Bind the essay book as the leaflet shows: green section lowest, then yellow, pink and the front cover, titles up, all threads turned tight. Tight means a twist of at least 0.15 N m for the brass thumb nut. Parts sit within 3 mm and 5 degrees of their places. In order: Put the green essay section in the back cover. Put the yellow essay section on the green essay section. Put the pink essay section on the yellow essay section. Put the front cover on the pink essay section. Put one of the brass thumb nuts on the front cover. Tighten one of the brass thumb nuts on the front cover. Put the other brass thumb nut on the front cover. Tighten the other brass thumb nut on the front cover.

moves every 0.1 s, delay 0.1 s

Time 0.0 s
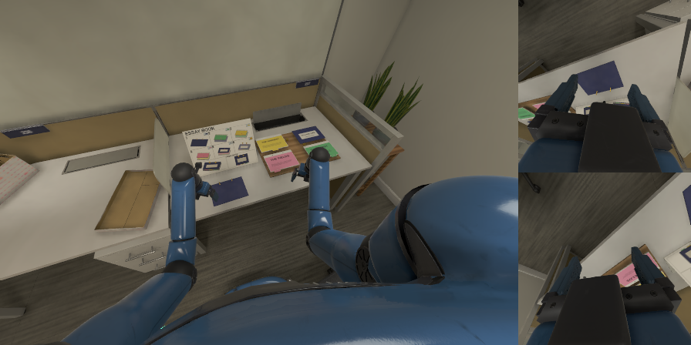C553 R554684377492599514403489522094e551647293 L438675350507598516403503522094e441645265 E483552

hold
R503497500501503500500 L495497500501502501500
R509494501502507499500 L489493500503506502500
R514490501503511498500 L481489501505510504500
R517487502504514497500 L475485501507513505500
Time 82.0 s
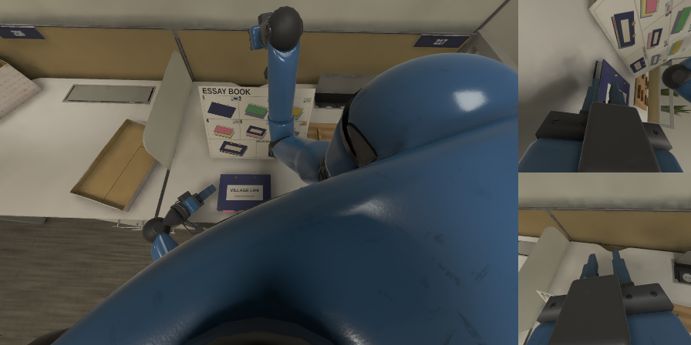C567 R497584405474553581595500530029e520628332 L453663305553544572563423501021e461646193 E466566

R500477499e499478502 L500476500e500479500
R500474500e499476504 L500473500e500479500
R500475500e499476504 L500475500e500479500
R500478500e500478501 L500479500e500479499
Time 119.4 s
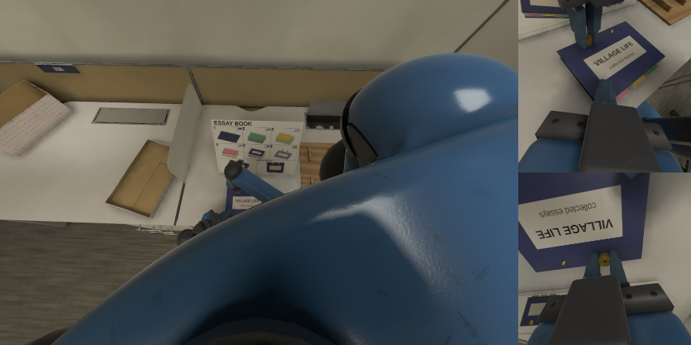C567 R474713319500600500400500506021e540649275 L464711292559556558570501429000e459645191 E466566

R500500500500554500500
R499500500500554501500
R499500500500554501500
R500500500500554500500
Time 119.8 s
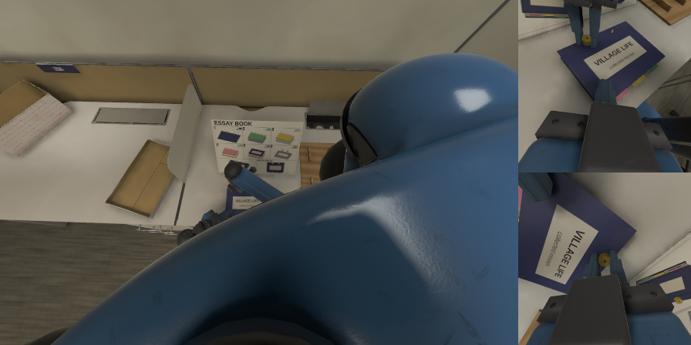C567 R474713319500600500437500578021e540649275 L464711292559556558570501429000e459645191 E466566

R500500500500554500500
R500500500500554500500
R500500500500554500500
R500500500500554500500
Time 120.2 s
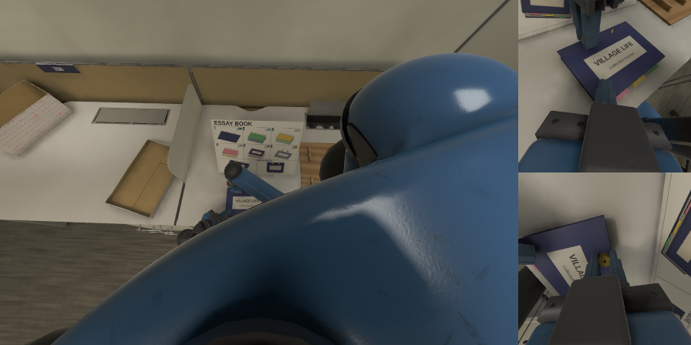C567 R474713319500600500514500599020e540649275 L464711292559556558570501429000e459645191 E466566

R500500500500554500500
R500500500500554500500
R500500500500554500500
R500500500500554500500
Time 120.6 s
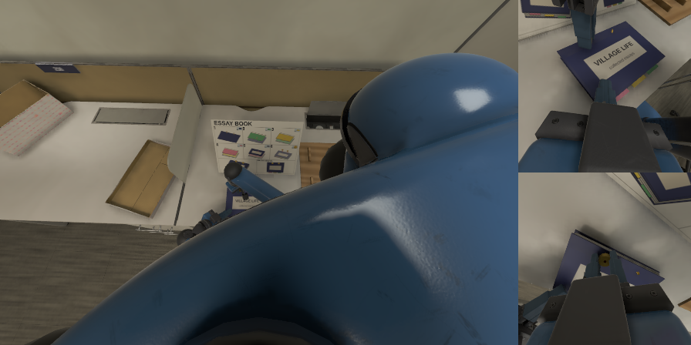C567 R474713319500600500583499556020e540649275 L464711292559556558570501429000e459645191 E466566

R500500500500554501500
R500500500500553501500
R500500500500554500500
R499500500500554500500
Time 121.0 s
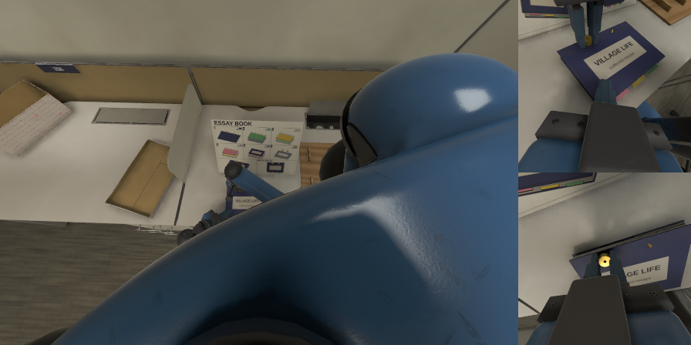C566 R474713319500600500597500478020e540649275 L464711292559556558570501429000e459645191 E466566

R499500500500553500500
R499500500500553500500
R499500500500554500500
R499500500500554500500
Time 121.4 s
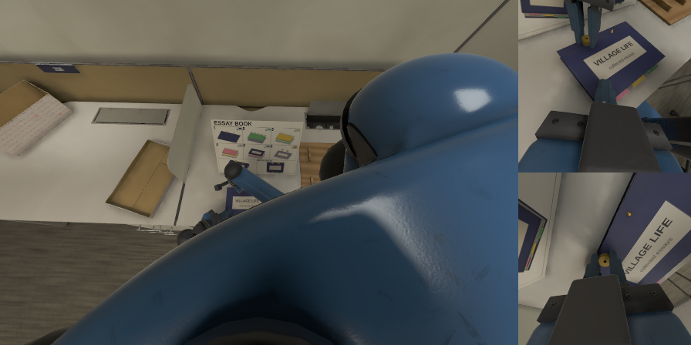C566 R474713319500600500550500413020e540649275 L464711292559556558570501429000e459645191 E466566

R499500500500554500500
R499500500500550500510
R499500500500531500500
R499500500500511500500
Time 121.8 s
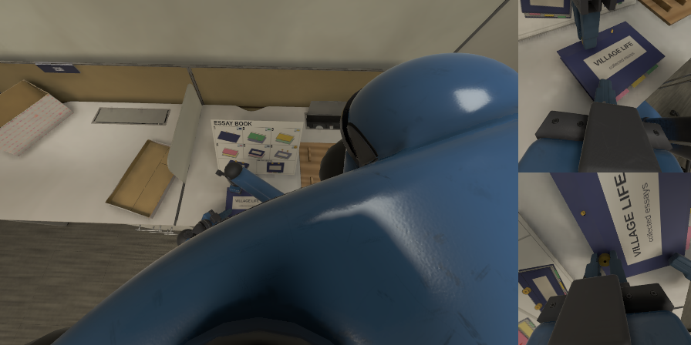C566 R474713319500600500472500404020e540649275 L464711292559556558570501429000e459645191 E466566

hold
R499500501500500500500
R500500501
hold
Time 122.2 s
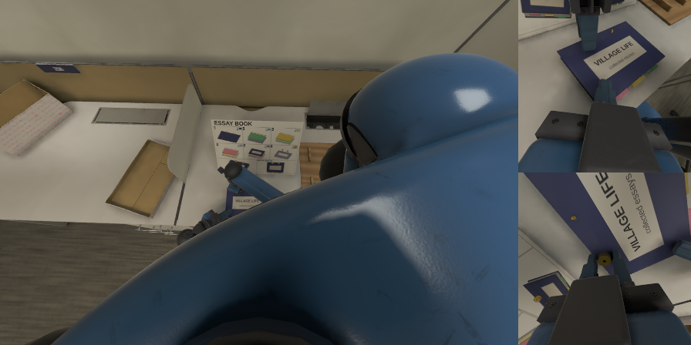C566 R474713319500600500463500407030e540649275 L464711292559556558570501429000e459645191 E466566

hold
hold
R500500500500477500500
R500500500500455500500
R499500500500448500500
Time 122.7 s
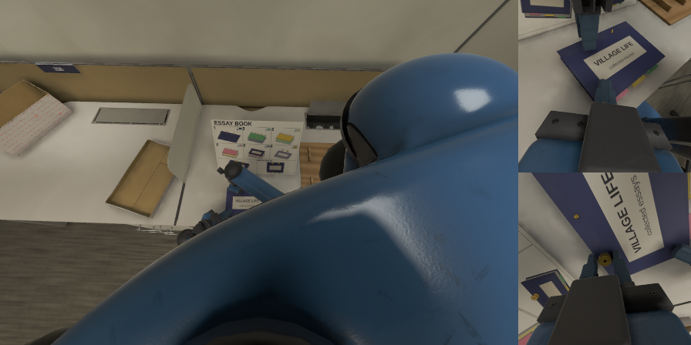C566 R474713319500600500476500403030e540649275 L464711292559556558570501429000e459645191 E466566

R499500500500447500500
R500500501500447500500
R500500501500447500500
R500500500500447500500
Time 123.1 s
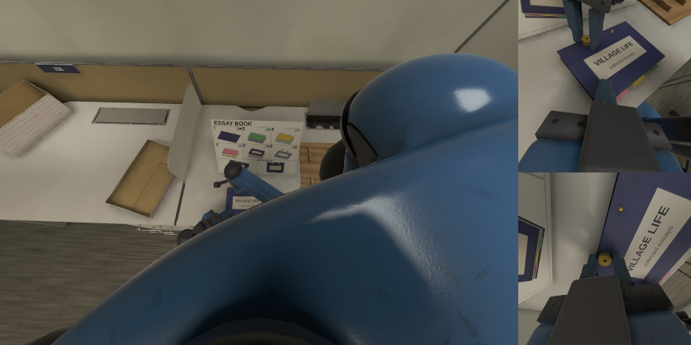C566 R474713319500600500554500416030e540649275 L464711292559556558570501429000e459645191 E466566

R500500500500448500500
R500500500500448500500
R500500500499447500500
R500500500499447500500
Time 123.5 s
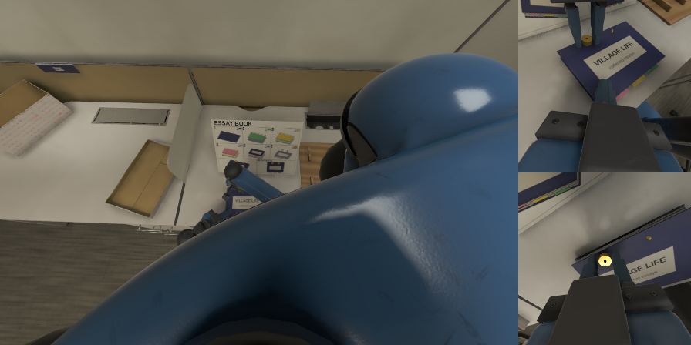C566 R474713319500600500598500480030e540649275 L464711292559556558570501429000e459645191 E466566

R500500501500447500500
R500500501500447500500
R500500500500447500500
R500500500500448500500
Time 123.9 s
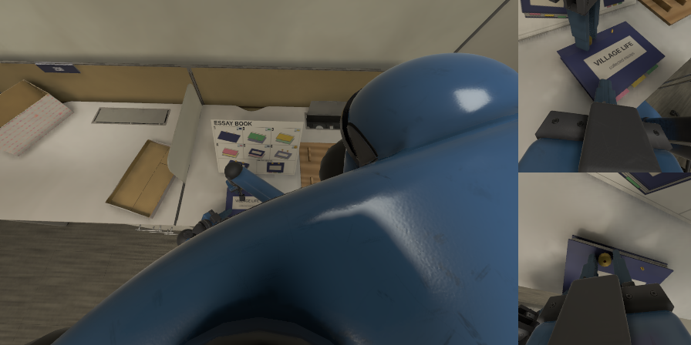C566 R474713319500600499581500558030e540649275 L464711292559556558570501429000e459645191 E466566

R500500500500447500500
R500500500500447500500
R500500500500447500500
R500500501501447500500
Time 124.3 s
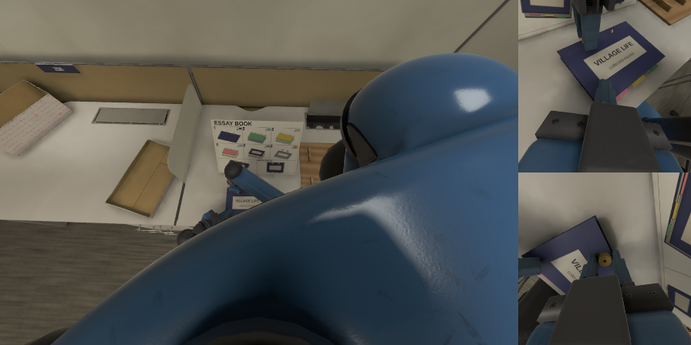C566 R474713319500600500514500599030e540649275 L464711292559556558570501429000e459645191 E466566

R499500501501447500500
R499500500500448500500
R500500500500447500500
R500500500500447500500
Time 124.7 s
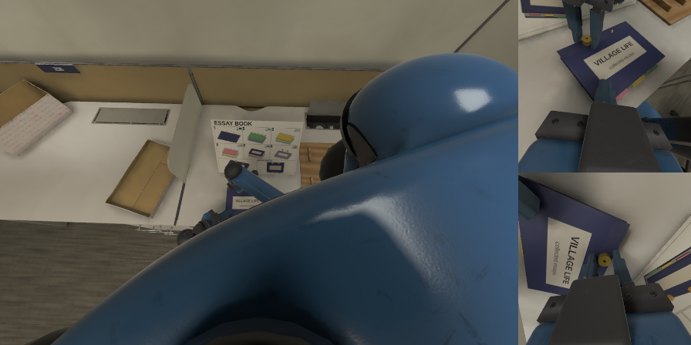C566 R474713319500600500438500578030e540649275 L464711292559556558570501429000e459645191 E466566

R500500500500448500500
R500500500500447500500
R500500501500447500500
R500500501500447500500
